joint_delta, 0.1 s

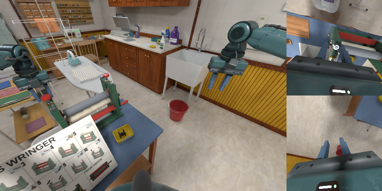R joints 105 51 -95 81 99 -99 46, 518 -320 352, -1 1 -100, 27 96 1, 34. L joints 99 55 -101 58 -84 91 47, 543 476 280, -1 1 -100, 70 -71 -1, 39. Torso joints 497. Base. Camera 116 0 623, 79 -1 -62, -1 -100 0

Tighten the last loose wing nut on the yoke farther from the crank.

R499498500497500500499500 L498499502503502500503495
